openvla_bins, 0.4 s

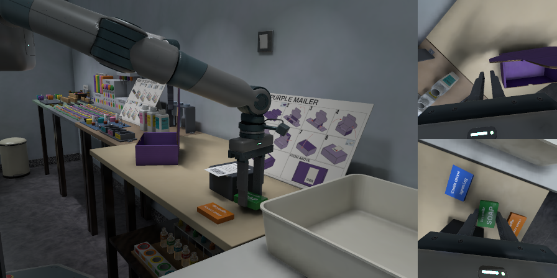R 109 156 914, 0 98 21, -71 15 -69, 50. L -172 -146 1560, -1 97 23, 6 23 -97, 18. Base. Camera 386, 0 -98 -22

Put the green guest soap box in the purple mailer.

104 70 103 129 117 124 91 128 128 128 128 128 128 35 128 128 128
